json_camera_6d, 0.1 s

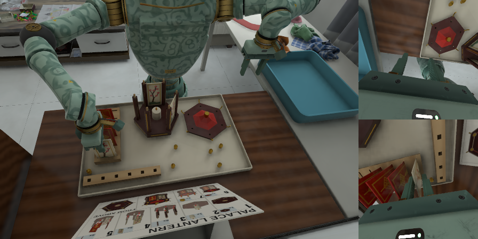R -265 89 665, -6 59 81, 19 80 -57, 20. L 273 -183 746, -6 59 80, -99 5 -12, 52. Base. Camera 721, 7 -59 -80
{"right": {"position": [-0.265, 0.089, 0.665], "rotation": [0.981, -0.115, 0.159, 0.186, 0.800, -0.570], "gripper": 0.020}, "left": {"position": [0.273, -0.183, 0.746], "rotation": [0.111, 0.805, -0.583, -0.992, 0.052, -0.117], "gripper": 0.052}, "base": [0.000, 0.000, 0.000]}

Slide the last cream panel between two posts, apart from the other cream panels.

{"right": {"position": [-0.265, 0.090, 0.667], "rotation": [0.981, -0.115, 0.159, 0.187, 0.800, -0.571], "gripper": 0.000}, "left": {"position": [0.273, -0.183, 0.746], "rotation": [0.111, 0.805, -0.583, -0.992, 0.052, -0.117], "gripper": 0.052}, "base": [0.000, 0.000, 0.000]}
